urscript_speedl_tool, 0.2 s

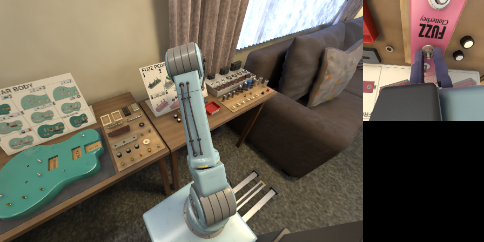R 66 578 651, 0 100 -1, -62 -1 -79, 15. Camera 1446, 0 73 68, 100 0 0

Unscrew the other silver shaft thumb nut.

speedl(in_tool([-0.016, 0.004, 0.000, -0.01, -0.02, -2.14]), a=5)
rq_move(254)
